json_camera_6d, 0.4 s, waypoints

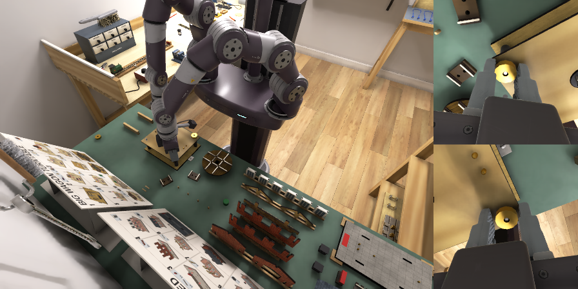R -222 -107 954, -1 64 77, -65 -59 48, 32. L -165 40 831, 0 63 78, -25 -75 61, 25. Base. Camera 1508, 1 -64 -77
{"right": {"position": [-0.222, -0.107, 0.954], "rotation": [-0.759, 0.499, -0.419, -0.651, -0.588, 0.480], "gripper": 0.032}, "left": {"position": [-0.165, 0.040, 0.831], "rotation": [-0.968, 0.195, -0.160, -0.252, -0.752, 0.609], "gripper": 0.025}, "base": [0.000, 0.000, 0.000]}

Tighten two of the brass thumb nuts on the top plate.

{"right": {"position": [-0.222, -0.108, 0.954], "rotation": [-0.999, 0.032, -0.033, -0.046, -0.770, 0.636], "gripper": 0.012}, "left": {"position": [-0.165, 0.040, 0.831], "rotation": [-0.917, -0.304, 0.256, 0.398, -0.711, 0.580], "gripper": 0.012}, "base": [0.000, 0.000, 0.000]}
